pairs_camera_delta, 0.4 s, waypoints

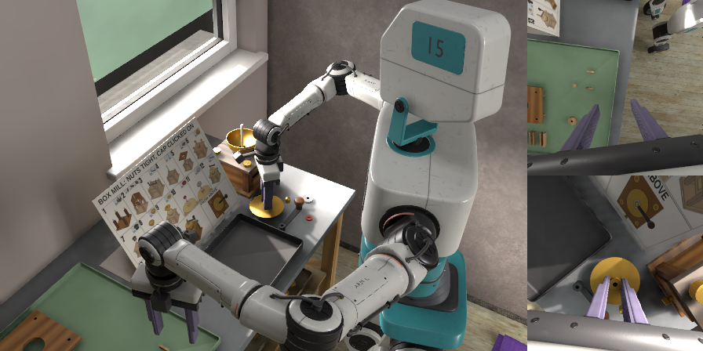R 9 79 1716, 0 76 65, -21 -63 74, 23. L -176 314 1153, 0 76 65, 96 18 -21, 64. Base. Camera 1215, 0 -76 -65

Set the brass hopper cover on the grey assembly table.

R: position x=+0 y=+13 z=+11 rotation rx=+0.0 ry=+0.8 rz=+0.6 grip=+17 | L: position x=+0 y=+0 z=+0 | base forward=+0 left=+0 turn_left=+0.0
